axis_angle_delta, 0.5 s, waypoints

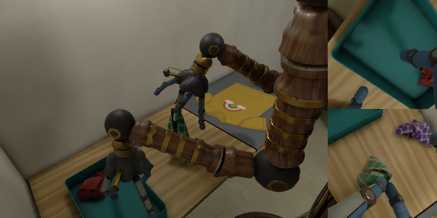R 503 159 283, 31 30 -90, 30 -93 -21, 0, tips 0 -3 180, 115 0 177, 2 14 180, -123 0 175. L 415 469 148, 6 5 -100, 3 100 5, 89, tips 0 55 179, 144 0 159, 0 -54 179, -145 0 159. Base. Camera -43 625 778, 67 -48 -57, -63 -78 -8

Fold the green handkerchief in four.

right position: 5.6 -5.8 -8.0; rotation: -0.76 0.64 -0.10 11.9; thumb: 0.0 3.6 -2.5; index: 0.0 0.0 0.0; middle: -0.2 -4.6 -3.9; ring: -0.6 0.0 -0.4
left position: 1.4 -6.3 -1.0; rotation: 0.59 -0.66 -0.47 0.6; gripper: 9.0; thumb: 0.0 0.0 0.0; index: 0.1 0.0 -0.1; middle: 0.0 0.0 0.0; ring: -0.1 0.0 -0.1
base: 0.0 0.0 0.0
